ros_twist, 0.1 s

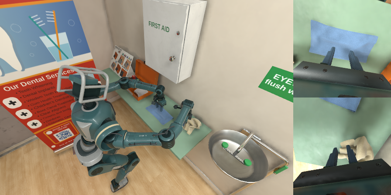R 564 -333 65, 0 0 -100, 87 50 0, 28. L 518 -100 63, 0 0 -100, -1 100 0, 44. Base. Camera -4 -684 935, 41 60 -69, 81 -59 -4

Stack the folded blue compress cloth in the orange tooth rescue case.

right_twist: {linear: {x: 0.018, y: 0.012, z: -0.076}, angular: {x: 0.00, y: 0.00, z: 0.00}}
right_gripper: {position: 0.028}
left_twist: {linear: {x: 0.000, y: -0.004, z: -0.075}, angular: {x: 0.00, y: 0.00, z: 0.00}}
left_gripper: {position: 0.044}
cmd_vel: {linear: {x: 0.000, y: 0.000}, angular: {z: 0.00}}
